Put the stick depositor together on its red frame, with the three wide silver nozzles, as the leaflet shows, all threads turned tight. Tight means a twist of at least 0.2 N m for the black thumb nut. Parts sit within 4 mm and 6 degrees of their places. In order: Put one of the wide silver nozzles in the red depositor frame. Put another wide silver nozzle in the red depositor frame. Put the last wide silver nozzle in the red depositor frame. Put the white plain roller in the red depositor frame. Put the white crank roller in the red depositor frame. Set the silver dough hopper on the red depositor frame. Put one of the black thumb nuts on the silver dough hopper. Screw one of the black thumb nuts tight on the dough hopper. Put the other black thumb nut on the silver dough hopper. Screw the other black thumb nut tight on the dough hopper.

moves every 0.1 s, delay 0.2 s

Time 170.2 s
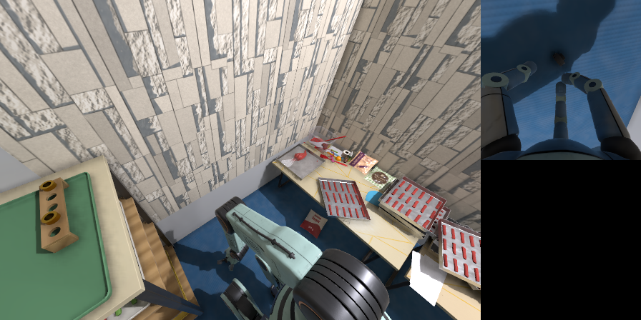C547 R486796329476596514508487599031t500449647i508505647m491505647e495648323

R500503501496522508500
R500502500497516507500
R500502500497511504500
R500501500498505502500
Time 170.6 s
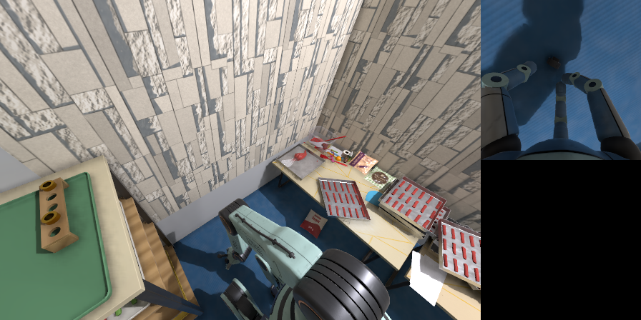C547 R486797329470594517541497591031t500449647i508505647m491505647e498651323

R500500499500501501500
hold
hold
R497506502500496500500
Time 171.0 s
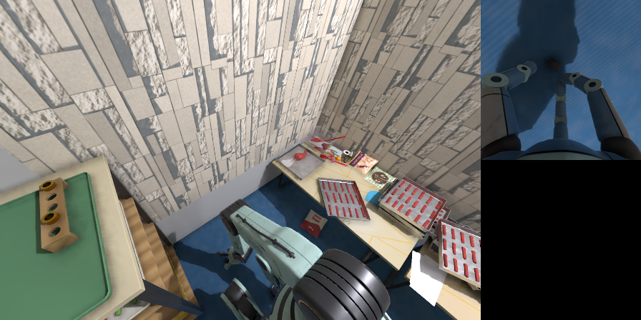C547 R486797329468593517547500588031t500449647i508505647m491505647e499652323

R495512504500493500500
R494514505500493500500
R494514504500494500500
R495512503
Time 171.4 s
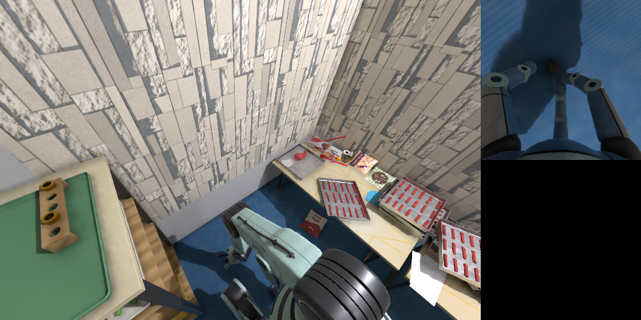C547 R484801330467593515541500591031t500449647i508505647m491505647e500655322

R497510501
R497508501
R497508501
R498505501
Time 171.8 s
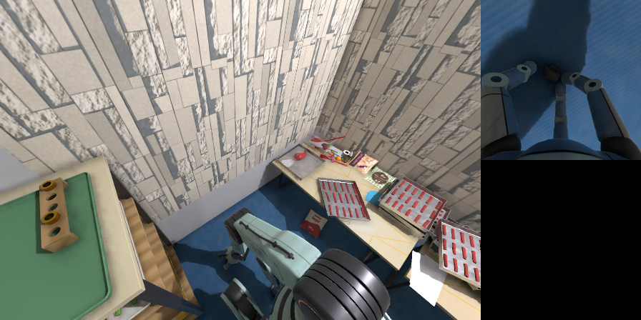C547 R483805331467593513537500593031t500449647i508505647m491505647e503660319

hold
hold
Rt500508500
Rt500502502
Rt500502502
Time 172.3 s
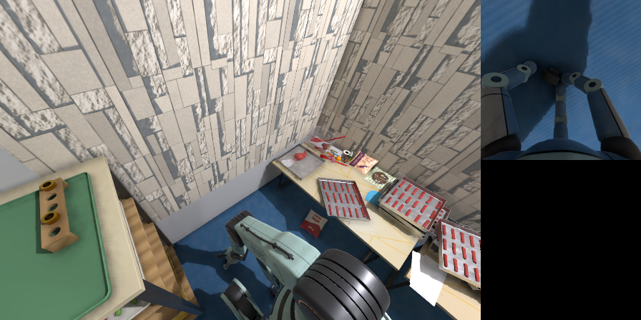C547 R482808331467593513537500593031t500449647i508505647m491505647e504662317

Rt500502502
hold
Rt500503502
Rt500503502
Rt500503501
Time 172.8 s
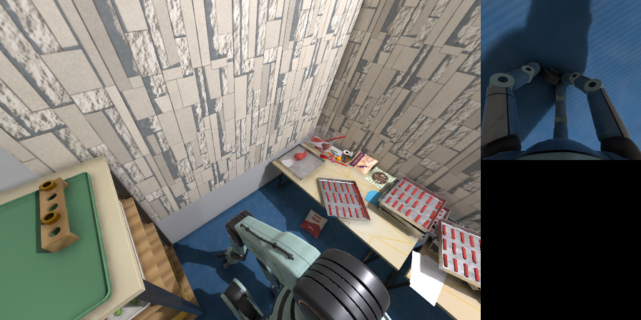C547 R482808331467593513537500593027t500455649i508505647m491505647e504662317

Rt500504501
Rt500505501
hold
Rt500506500
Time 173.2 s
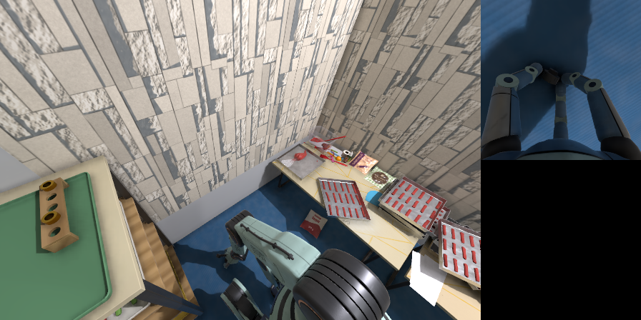C547 R482808331467593513537500593025t500458651i508505647m491505647e504662317

Rt500507500
Rt500507499
hold
hold
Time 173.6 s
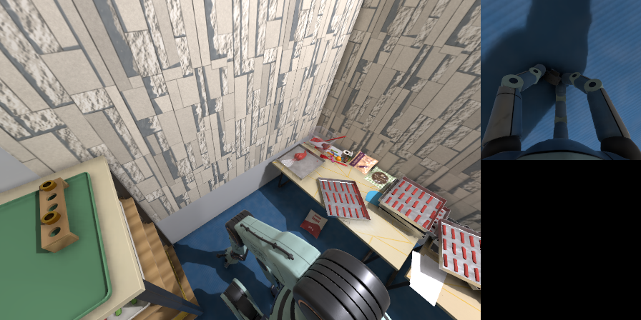C547 R482808331467593513537500593021t500464651i508505647m491505647e504662317

R500499500m500499499
R501498500i501498499
R500498500m499499499
R500499500m500498499
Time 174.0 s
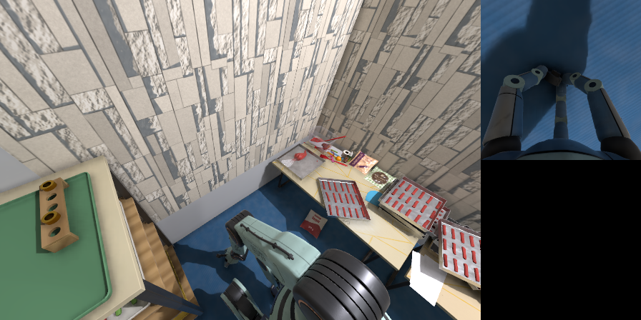C547 R482807331467593513537500593020t500467651i508506647m491506647e504662317

Ri501498500
hold
hold
R501496499
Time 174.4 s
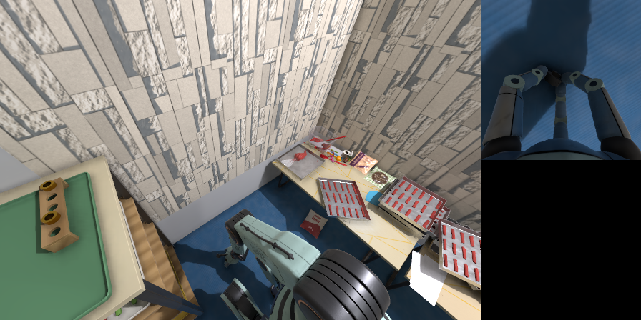C547 R482807331467593513537500593020t500467651i510504646m490505647e504661317

R503492499
R504491499
R503491499
R503491498
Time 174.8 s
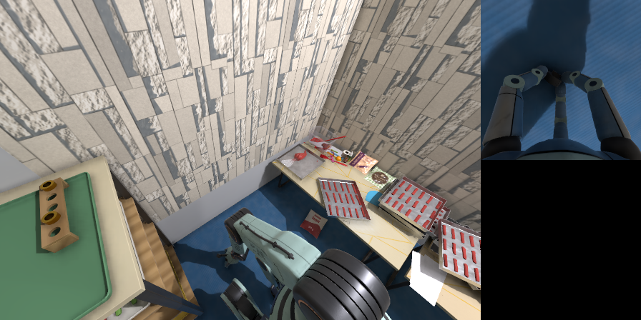C547 R483805331467593513537500593020t500467651i510504647m490505647e503660319

R502492499
R502496499
hold
hold
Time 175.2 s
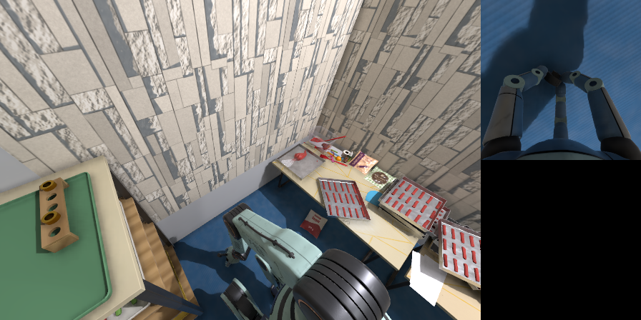C547 R484801330467593514537500593020t500467651i510504647m490505647e501656321

R503492508500501496500
R507482515500502491500
R513471520498504487500
R516461521497505484500
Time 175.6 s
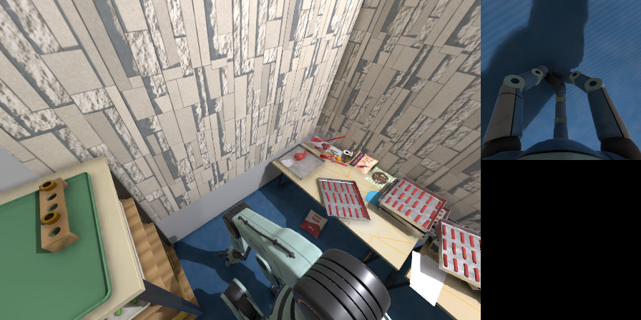C547 R485800331469594514538499593020t500467651i510504647m490505647e501654323

R514453519496505485500
R509450517494503487500
R503450519495500491500
R499449521496498494500
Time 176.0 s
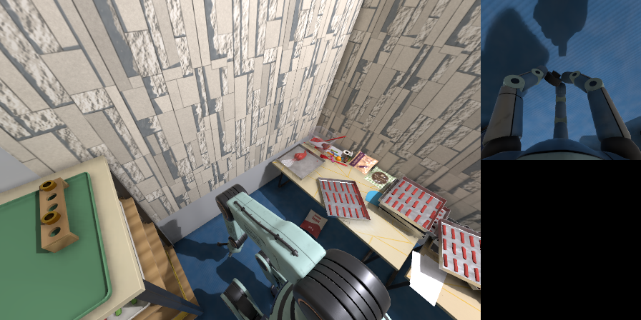C547 R491784340489599512543494590020t500467651i510503647m490505647e495635331

R498449520497498495500
R499448518497498495500
R500447516497497496500
R502446513497497496500
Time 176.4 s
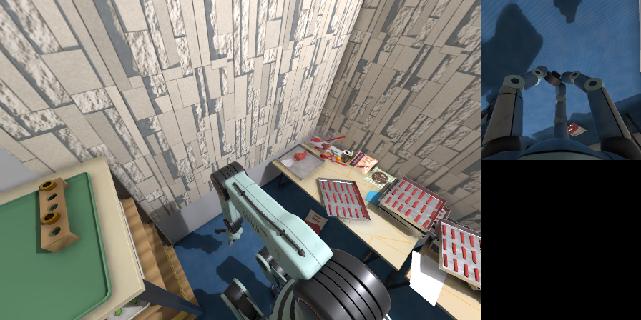C547 R492762348499600507541494591020t500467651i510503647m490505647e493613337

R503446510496497496500
R504446507496497497500
R505446505496498497500
R506446504497498497500
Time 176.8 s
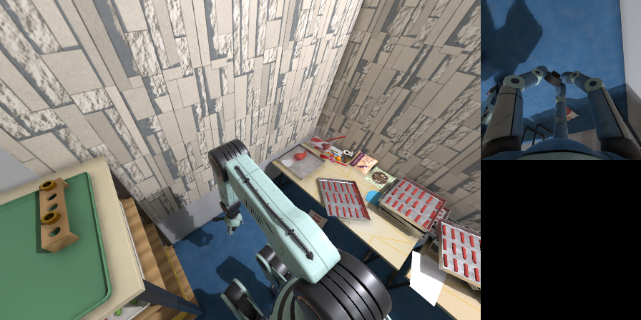C547 R493739354504600503537496593020t500467651i510503647m490505647e494590338

R504447508499497499500
R501448514501497500500
R498449517502497500500
R498449518503496501500
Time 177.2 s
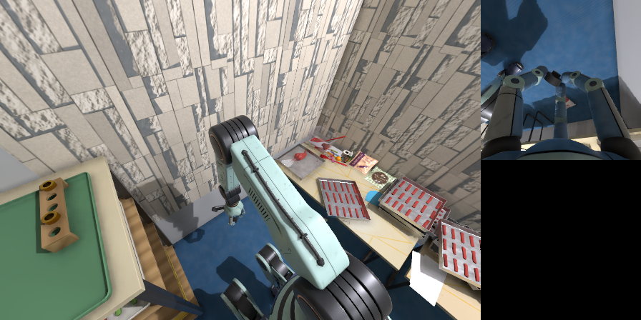C547 R495715356507600500533498594020t500467651i510503647m490505647e498568335

R499448517504496501500
R500448515504497501500
R500449513504497501500
R502447511505497501500
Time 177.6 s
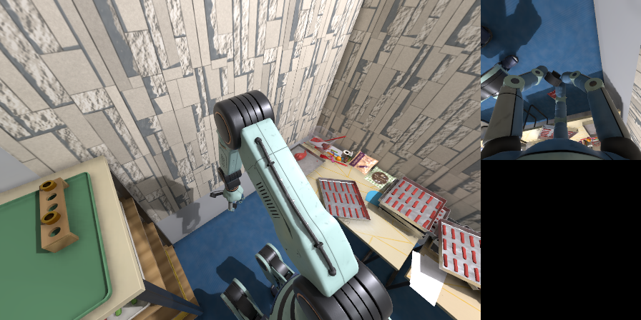C547 R494695363505600505528494596020t500467651i510503647m490505647e504550327

R504447509505497501500
R506447506505496501500
R507448503505496501500
R508447501505497500500
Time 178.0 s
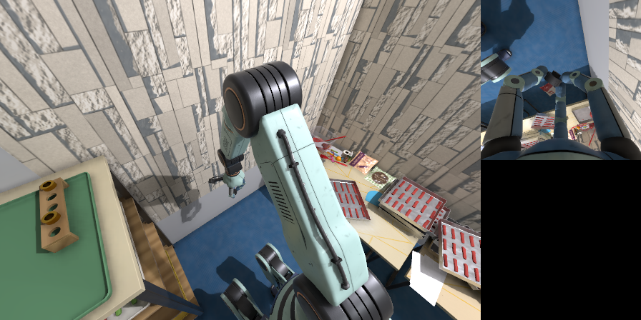C547 R495669369503599513523486596020t500467651i510503647m490505647e511534316

R509447499505497500500
R510448496505496500500
R511450494505496500500
R511453492505497499500
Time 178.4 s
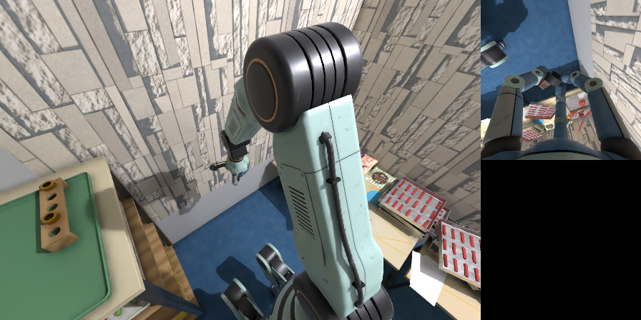C547 R498648370501598521519480596020t500467651i510503647m490505647e519520301

R508466493504498499500
R506478496
R503489498501499500500
hold
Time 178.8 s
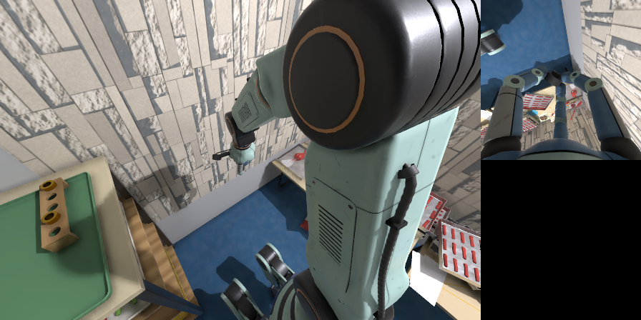C547 R503626367500596529514472595020t500467651i510503647m490505647e527511284

hold
R500500501
hold
R500498500
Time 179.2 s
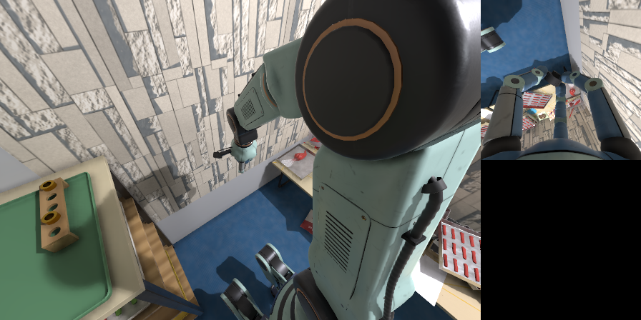C547 R504622366499595530513470595020t500467651i510503647m490505647e528511282

R500495500e500496500
R500490500e501491499
R500485499e501487499
R501481499e502484498
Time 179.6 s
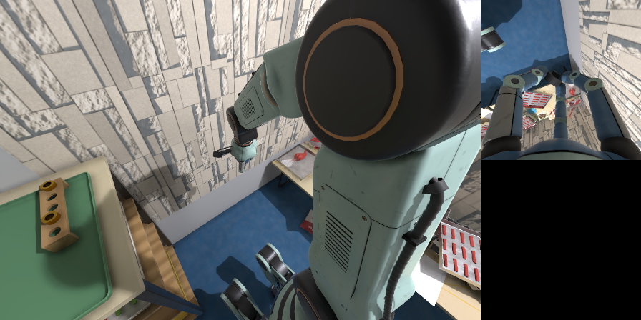C547 R504622367499595530513470595020t500467651i510503647m490505647e528510282

R501477500e503481498
R500474500e504479497
R500473500e504478497
R500476500e503478500
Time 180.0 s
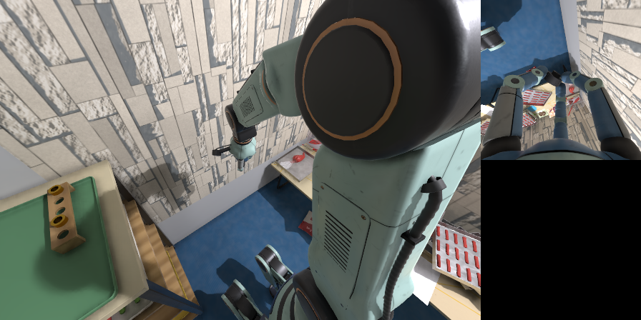C547 R503620368499595530513470595020t500467651i510503647m490505647e528511282

R500478500e502478501
R500479500e502478501
R500479500e502479501
R499480500e502479502
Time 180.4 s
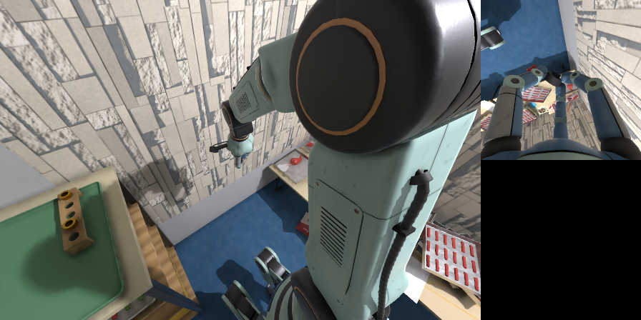C547 R501619370499595530513470595020t500467651i510503647m490505647e527511284

R499480500e501479502
R500480501e501479502
R500480501e501480501
R500480501e501480501
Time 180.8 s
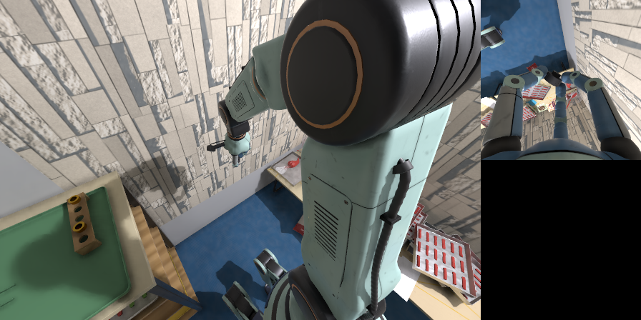C547 R498620372499595530513470595020t500467651i510503647m490505647e526512287

R500481500e501480501
R500481500e501480501
R500481500e500480501
R499480500e500480501
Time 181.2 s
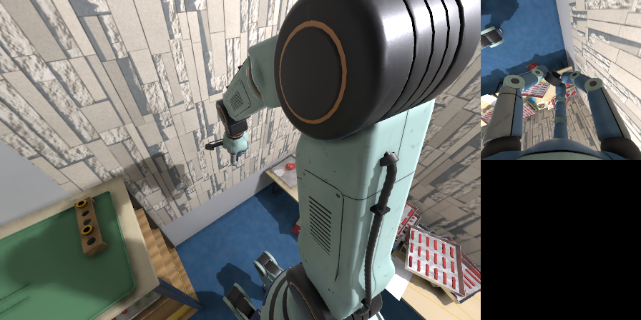C547 R497621374499595530513470595020t500467651i510503647m490505647e525512289

R499479500e501480500
R500478500e501480500
R500479501e500480500
R500480501e500480501
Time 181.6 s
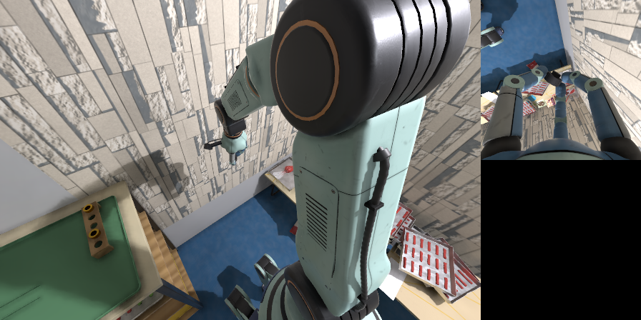C547 R496621375499595530513470595020t500467651i510503647m490505647e524511290

R500480500e500480500
R500480500e500479500
R499480500e500479501
R499479501e500478501
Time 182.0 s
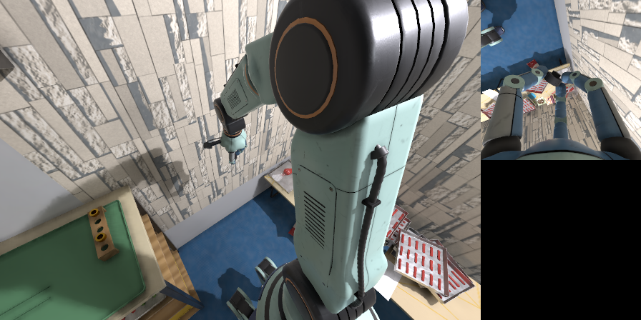C547 R495620376499595530513470595020t500467651i510503647m490505647e524511290

R500480500e500478501
R500481500e499478502
R500484500e498477505
R501490500e498481506
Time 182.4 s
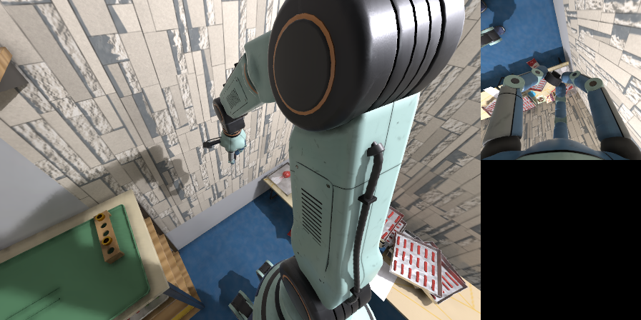C547 R495620376499595530513470595020t500467651i510503647m490505647e524512291

R501495500e499489504
R501499499
hold
hold
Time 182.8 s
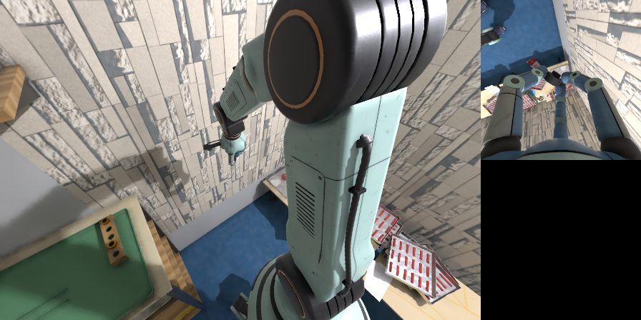C547 R495624376499595530513470595020t500467651i510503647m490505647e523511293

hold
hold
B499501500
B491506500
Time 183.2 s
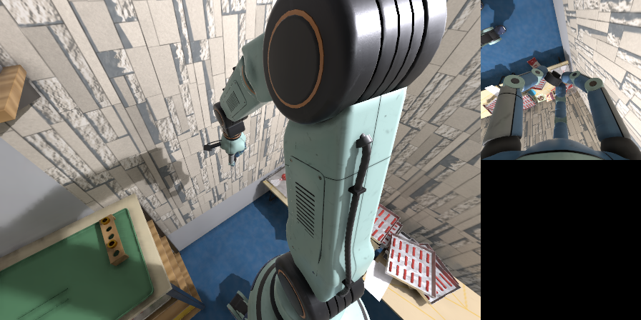C547 R495623376499595530513470595020t500467651i510503647m490505647e523511293

R500499499 B479514500
B468521500
B463524499
B467522499
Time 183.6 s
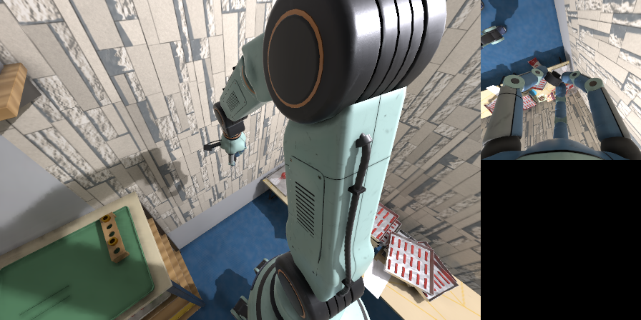C547 R495624376499596529513471595020t500467651i510503647m490505647e523512290

B478515500
hold
B501500500
B503501500
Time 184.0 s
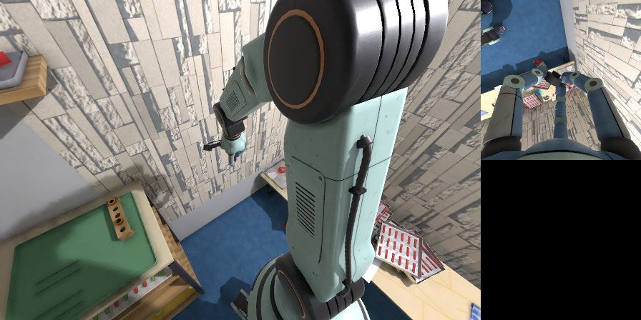C546 R495623376499595530513470595020t500467651i510503647m490505647e522511294

B502504500
B500506500
B500508500
B501510500
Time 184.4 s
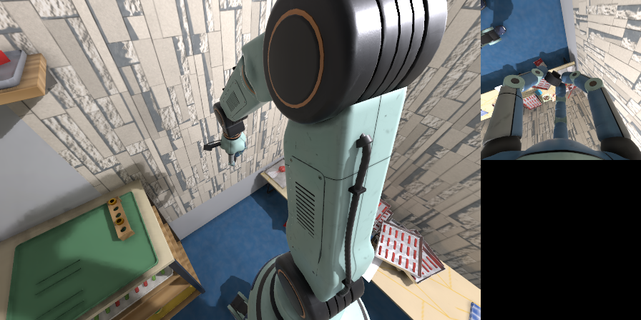C547 R495624376499595530513471595020t500467651i510503647m490505647e522512292

B501512500
B501513500
B502514500
B502516500
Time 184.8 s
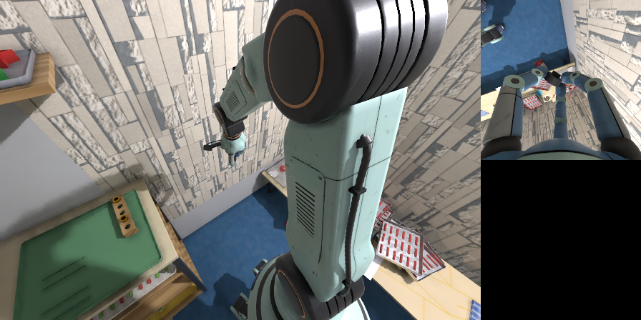C547 R495624376499595530513470595020t500467651i510503647m490505647e523511293

B502518500
B502519500
B503520500
B503522500
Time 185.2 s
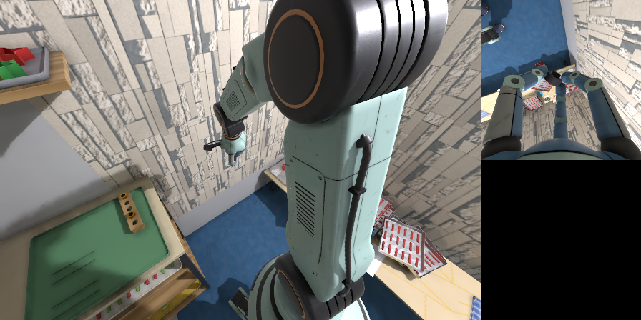C547 R495623376499595530513470595020t500467651i510503647m490505647e523511293

B503524500
B503525500
B503526500
B503527500
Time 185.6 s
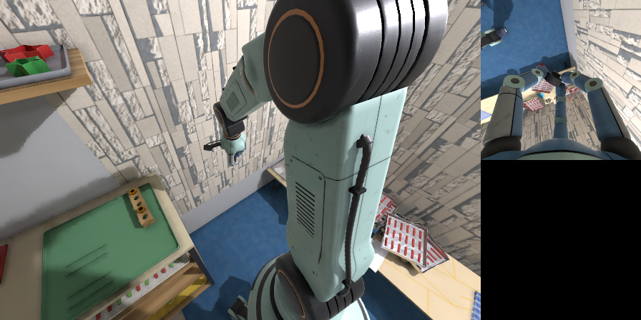C547 R495623376499595530513470595020t500467651i510503647m490505647e523511293

B503529500
B504530500
B504531500
B504532500
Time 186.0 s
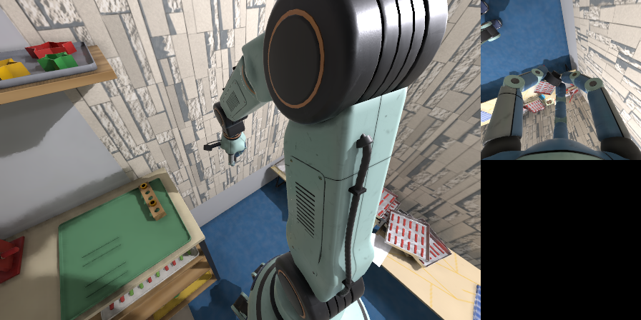C547 R495623376499595530513470595020t500467651i510503647m490505647e521511292

B504533500
B504534500
B504535500
B504536500
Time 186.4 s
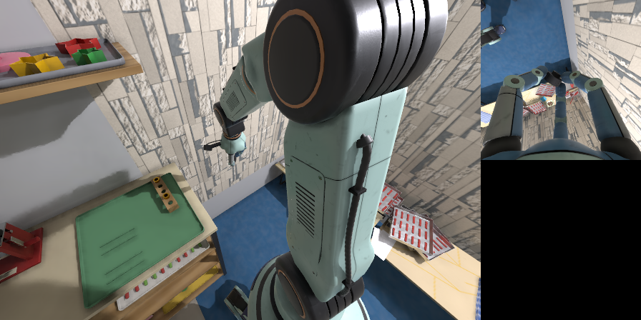C547 R495623376499595530513470595020t500467651i510503647m490505647e523511293

B505536500
B505537500
B505538500
B504539500
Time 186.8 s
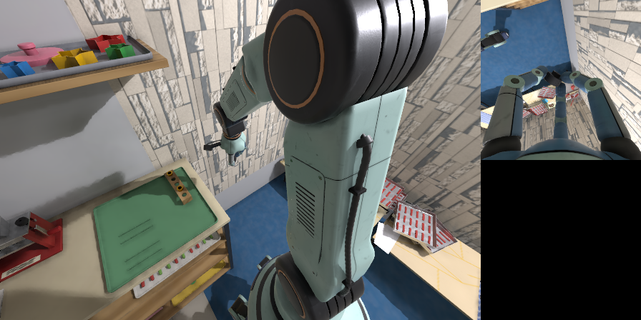C547 R495623376499595530513470595020t500467651i510503647m490505647e521511292

B504539500
B505539500
B505540499
B505541499
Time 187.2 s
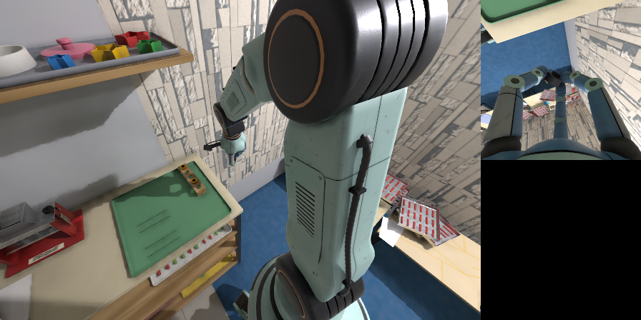C547 R495623376499595530513470595020t500467651i510503647m490505647e523511293

B505540500
B505540501
B505541500
B505541500
